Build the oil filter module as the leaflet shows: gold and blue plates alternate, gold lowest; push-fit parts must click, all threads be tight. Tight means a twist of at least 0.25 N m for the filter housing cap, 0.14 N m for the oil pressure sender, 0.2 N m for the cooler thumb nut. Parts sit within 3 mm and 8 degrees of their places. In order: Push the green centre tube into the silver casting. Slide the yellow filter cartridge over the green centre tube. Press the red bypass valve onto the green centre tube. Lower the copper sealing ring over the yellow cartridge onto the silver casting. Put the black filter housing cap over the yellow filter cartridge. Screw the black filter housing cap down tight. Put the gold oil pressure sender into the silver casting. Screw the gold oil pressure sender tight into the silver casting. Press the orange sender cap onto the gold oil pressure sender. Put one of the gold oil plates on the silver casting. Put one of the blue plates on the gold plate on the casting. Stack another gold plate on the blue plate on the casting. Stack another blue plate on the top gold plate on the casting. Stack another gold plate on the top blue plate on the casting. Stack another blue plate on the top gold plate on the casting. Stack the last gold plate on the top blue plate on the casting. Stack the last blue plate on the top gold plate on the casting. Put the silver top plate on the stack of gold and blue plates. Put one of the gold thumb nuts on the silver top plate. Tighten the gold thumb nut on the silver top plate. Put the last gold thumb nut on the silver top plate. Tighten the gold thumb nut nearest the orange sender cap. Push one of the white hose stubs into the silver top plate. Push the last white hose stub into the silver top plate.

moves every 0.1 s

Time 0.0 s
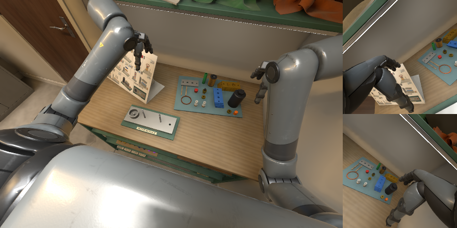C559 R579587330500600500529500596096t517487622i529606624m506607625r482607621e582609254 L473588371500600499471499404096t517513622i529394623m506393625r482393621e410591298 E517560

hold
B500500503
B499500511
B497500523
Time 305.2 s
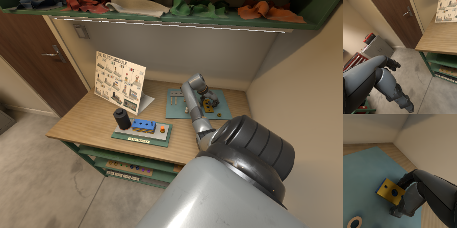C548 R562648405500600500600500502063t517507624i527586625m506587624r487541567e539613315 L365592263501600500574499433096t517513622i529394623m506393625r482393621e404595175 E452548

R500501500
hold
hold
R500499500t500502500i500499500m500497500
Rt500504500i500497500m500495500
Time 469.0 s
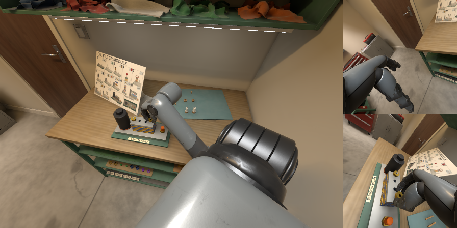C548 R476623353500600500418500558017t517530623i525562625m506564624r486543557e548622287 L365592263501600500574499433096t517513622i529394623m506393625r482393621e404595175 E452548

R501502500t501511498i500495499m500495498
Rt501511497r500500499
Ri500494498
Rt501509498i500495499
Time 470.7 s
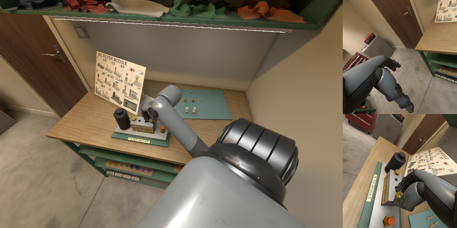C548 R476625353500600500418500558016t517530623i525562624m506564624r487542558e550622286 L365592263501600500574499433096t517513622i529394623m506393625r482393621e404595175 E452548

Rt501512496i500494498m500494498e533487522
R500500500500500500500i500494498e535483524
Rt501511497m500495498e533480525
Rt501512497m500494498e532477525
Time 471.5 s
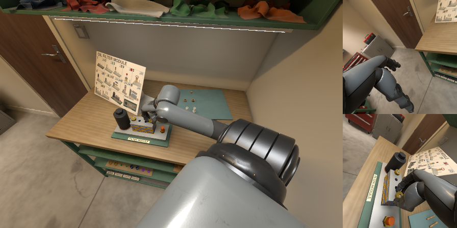C548 R476625353500600500418500558016t517530623i525562624m506564624r486542557e576603307 L365592263501600500574499433096t517513622i529394623m506393625r482393621e404595175 E452548

Re520465523
Re517463522
R500501500e514462521
Rt501511497i500495499m500495498e511461520
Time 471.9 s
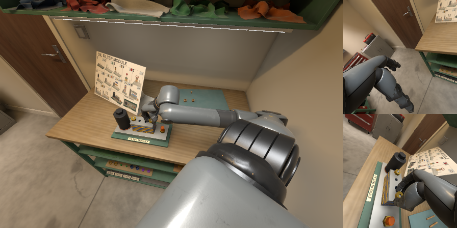C548 R476625353500600500418500558016t517531624i525562624m506564624r486542557e583587317 L365592263501600500574499433096t517513622i529394623m506393625r482393621e404595175 E452548

R500501500500506500500t501510497i500496499e505470516
R500501500500524500500t501509498m500496499
R499500501499540500500t501508498i500496499
R499500502499548500500
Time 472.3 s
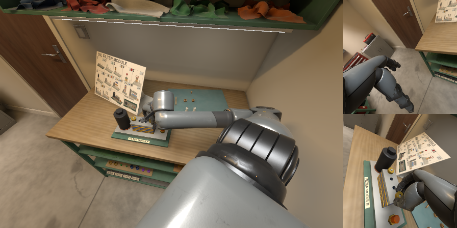C548 R476625353500600499448501586017t517530624i525562624m506565624r486542557e581586321 L365592263501600500574499433096t517513622i529394623m506393625r482393621e404595175 E452548

R499500503500549500500
R499500502500549499500e453530510
R500500502500545499500 L501500502
R500500502500534499500t501508498e465511510
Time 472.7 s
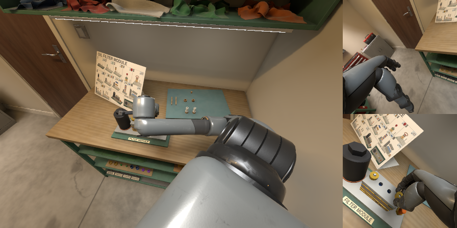C548 R476625354499600500513501599017t517530624i525562624m506564624r486542557e563599324 L366592263501600500574499433096t517513622i529394623m506393625r482393621e405595175 E452548

R498500500500524499500i500498500m500497499e482476531
R499500500500520499500t501508498e490445547
R500500501500519499500e488440543 L500500499
R500500501499522500500t502507498e482444534
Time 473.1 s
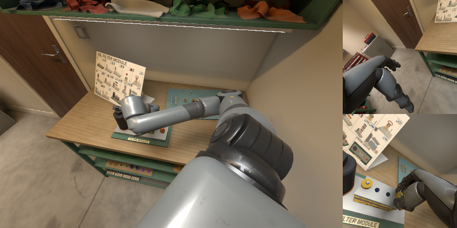C548 R475625354500600501543499590017t516530624i525561625m506564624r486542557e556582339 L365592263501600500574499433096t517513622i529394623m506393625r482393621e404595175 E452548

R500500500499528500500t501506498e474444529
R501500501499534499500t501506499e469452522
R501499501499528499500r500500501e476468513
R501499500t501510498i500497499m500496499
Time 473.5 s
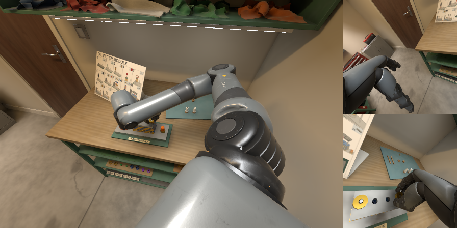C548 R476625355500600501575500566017t516529624i525561625m506564624r486542557e545563348 L366592263501600500574499433096t517513622i529394623m506393625r482393621e405595175 E452548

R501500500499503500500r500500499
Rt502508498i500498499r500500499 L501499501
R501500500t501506498i500499499m500498499 L501499501
R501500500500498500500t500503500i500499500m500499500r500500501
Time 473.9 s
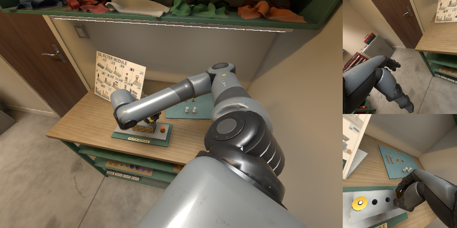C548 R476625355500600500576500565017t517529624i525561624m506564624r486542557e545562348 L365592263501600500574499433096t517513622i529394623m506393625r482393621e404595176 E452548

R500499499500497500500t499500500i500500501m500501500
R500499499500497500500t499500500i500501500
R500500499500496500500t500499500i500502500m500502500
R499500499500483500500t500498500i500502500m500503500 L500500499
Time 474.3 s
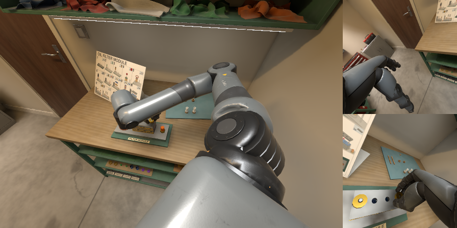C548 R476625354500600500571500571021t517527624i525563625m506566624r487542558e545561348 L365592263501600500574499433096t517513622i529394623m506393625r482393621e404595175 E452548

R499500499500462500500t500497500i500503500m500504500
R500499498500449500500t500496500i500504500
R501499497500445500500t500498500i500505500m500501500r500499503e540468489
R500500497500445501500r500498506
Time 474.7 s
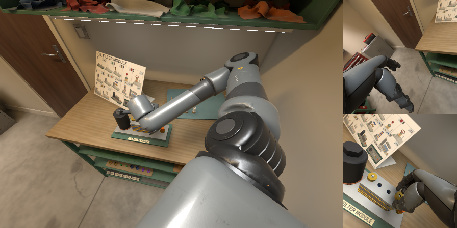C548 R476625354501600500505500600028t517524624i525568625m506569624r487542559e558553346 L365592263501600500574499433096t517513622i529394623m506393625r482393621e404595175 E452548

R500500498500445501500r500498506
R500500498500444501500r500499505
R500499498500444501500r500500503
R501499498500449501500r500500502
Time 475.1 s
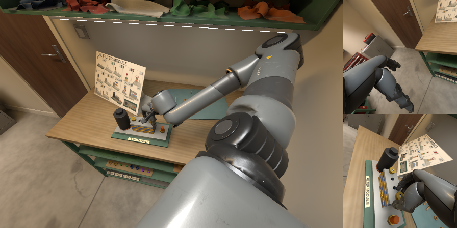C548 R476625353501600501430500572028t517524624i526569625m506569624r487540566e573538337 L365592263501600500574499433096t517513622i529394623m506393625r482393621e404595175 E452548

R502499500499457501500
R502500500499462501500r500500501
R500499501499467501500
R500499501500472501500
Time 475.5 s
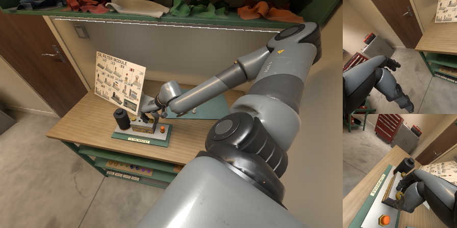C548 R476625353500600500403500526028t517524624i526569625m506569624r487540567e576532333 L365592263501600500574499433096t517513622i529394623m506393625r482393621e404595175 E452548

R500499501500474500500
R501500500500475500500
R501500499500475500500
R501500500500472499500
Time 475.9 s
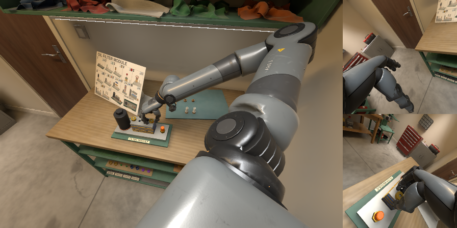C548 R477625354500600501401500489028t517524624i526569625m506569624r487540567e574532334 L365592263501600500574499433096t517513622i529394623m506393625r482393621e404595175 E452548

R500500499500469499500
R500499499499468500500
R500499499499475500500
R500499499499488500500
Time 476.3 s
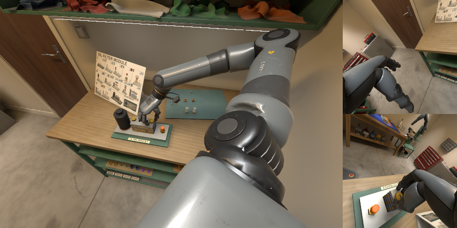C548 R477625353500600500413500451028t517524624i526569625m506569624r487540567e570535338 L365592263501600500574499433096t517513622i529394623m506393625r482393621e405595175 E452548

hold
R501500500
hold
Rt500507500i499494500m500496501
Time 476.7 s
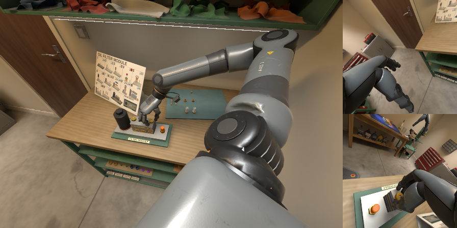C548 R477625353500600500413500451028t517524624i526569625m506568624r487540567e569536339 L365592263501600500574499433096t517513622i529394623m506393625r482393621e404595175 E452548

R500501501500502500500
R500500501500503500500t500507500i499494500m500495500
R500500500500503500500t500504499i500498499m500498499
R500500499500509500500t501511496i500496498m500496497r500500498
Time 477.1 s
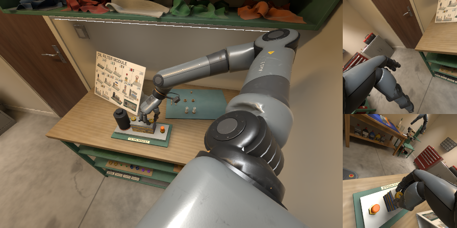C548 R477625354500600500411500455019t517529624i525563624m506565625r487540567e569535338 L365592263501600500574499433096t517513622i529394623m506393625r482393621e404595175 E452548

R500500500500519500500t502517494i500494497m500493496r500500497
R499500500501526500500r500500497
R499500500501528500500t503522492i499491497m500489496r500500497
R499499500500528500500t503528489i499487496m500486495r500500497
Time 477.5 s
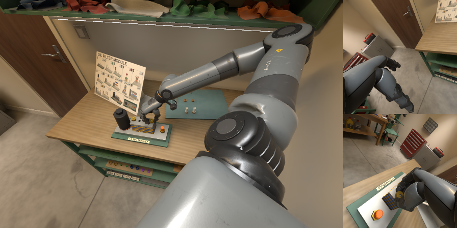C548 R477625354501600500400501491016t517531623i525562624m506565624r487540563e573532335 L365592263501600500574499433096t517513622i529394623m506393625r482393621e404595175 E452548

R498499500500526500500t503529488i499486496m500485494r500500497
R498499500500525500500r500500497
R499499500500525501500t503528489i499488496m500487495r500500497
R499499500500526501500t504525490i499490496m500488495
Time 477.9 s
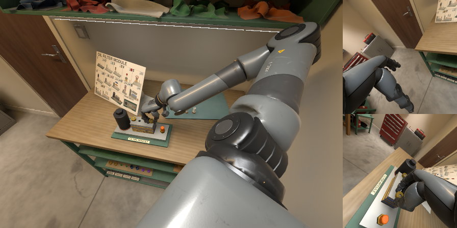C548 R477625353501600500404501528015t516531623i525561624m506564624r487540559e576531333 L365592263501600500574499433096t517513622i529394623m506393625r482393621e404595175 E452548

R498499500500531500500t503522492i499492497m500490496r500501498
R498499501501537500500t503519494i499493498m500491497
R498499501501542501500t503517495i500494498m500492497r500501499
R498499501500548501500t503516495r500501499e483521516
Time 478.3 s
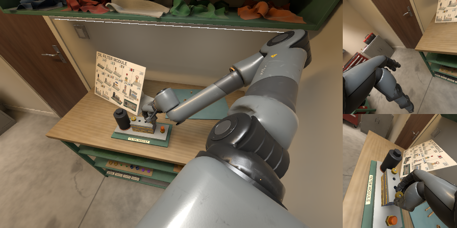C548 R476625353500600500435500576016t516531623i525562624m506565625r487542557e574536335 L365592263501600500574499433096t517513622i529394623m506393625r482393621e404595175 E452548

R498499502500553500500t503515495i500494498r500501499
R498499502500555499500m500493497r500501499
R499499502500555499500t502517495m500492497
R499499502500555499500t502519494i499493498
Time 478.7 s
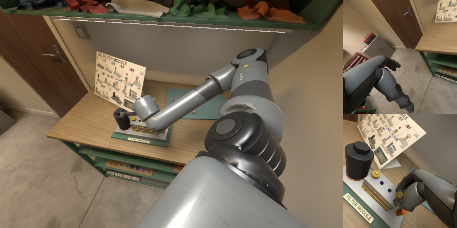C548 R476625354499600499511501599016t517530623i525561624m506564624r486543556e562549344 L365592263501600500574499433096t517513622i529394623m506393625r482393621e404595175 E452548

R500499502500555498500t502521493m500491496
R500499502500556498500e456527510
R500499501500547498500t503520493e465513507
R501499501500525499500 L501500501
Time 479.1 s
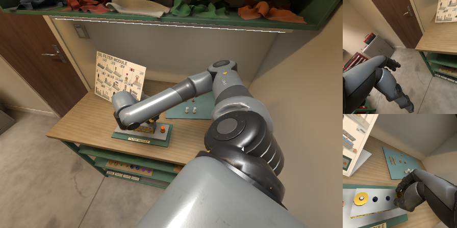C548 R476625354500600500574500567016t516531623i525561624m506565624r486543556e546560349 L365592263501600500574499433096t517513622i529394623m506393625r482393621e405595175 E452548

R501499500500508499500
hold
hold
R501499501499498500500t502512497i500495499m500494498
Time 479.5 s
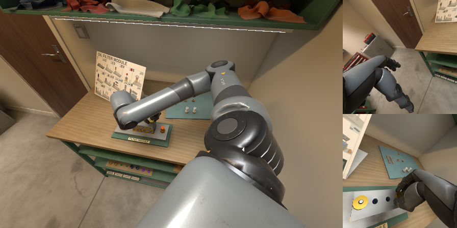C548 R476625354500600501576500565016t517531623i525561624m506565624r486543556e544560349 L366592263501600500574499433096t517513622i529394623m506393625r482393621e404595175 E452548

R501499501499497500500t500502500i500499500m500499500
R501499500500497500500t500499500i500501500m500501500
R500499500500493500500t500499500i500502500m500502500
R499500499499475500500t500499500i500502500m500502500 L500500500
